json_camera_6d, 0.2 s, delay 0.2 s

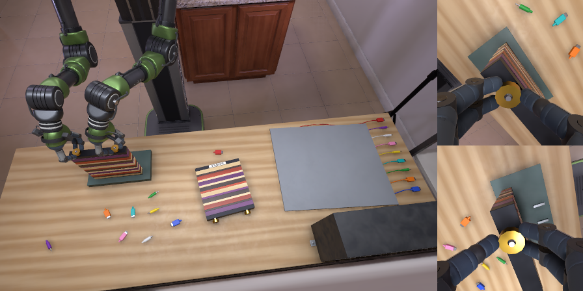R -524 24 891, 1 47 88, 12 -88 47, 21, tips 0 -20 143, 12 18 145, -12 19 146. L -385 9 897, 0 47 88, -56 73 -39, 18, tips 0 18 144, 12 -17 146, -12 -18 146. Base. Camera 1923, 0 -47 -88
{"right": {"position": [-0.524, 0.024, 0.891], "rotation": [-0.993, -0.103, 0.062, 0.120, -0.877, 0.465], "gripper": 0.021, "thumb": [0.000, -0.020, 0.143], "index": [0.012, 0.018, 0.145], "middle": [-0.012, 0.019, 0.146]}, "left": {"position": [-0.385, 0.009, 0.897], "rotation": [0.825, 0.496, -0.269, -0.564, 0.729, -0.387], "gripper": 0.018, "thumb": [0.000, 0.018, 0.144], "index": [0.012, -0.017, 0.146], "middle": [-0.012, -0.018, 0.146]}, "base": [0.000, 0.000, 0.000]}

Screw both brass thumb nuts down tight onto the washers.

{"right": {"position": [-0.523, 0.024, 0.890], "rotation": [-0.993, -0.103, 0.062, 0.120, -0.877, 0.465], "gripper": 0.003, "thumb": [0.000, -0.003, 0.138], "index": [0.012, 0.004, 0.141], "middle": [-0.012, 0.005, 0.141]}, "left": {"position": [-0.383, 0.011, 0.896], "rotation": [0.816, 0.509, -0.275, -0.579, 0.721, -0.382], "gripper": 0.003, "thumb": [0.000, 0.007, 0.140], "index": [0.012, -0.006, 0.142], "middle": [-0.012, -0.007, 0.143]}, "base": [0.000, 0.000, 0.000]}
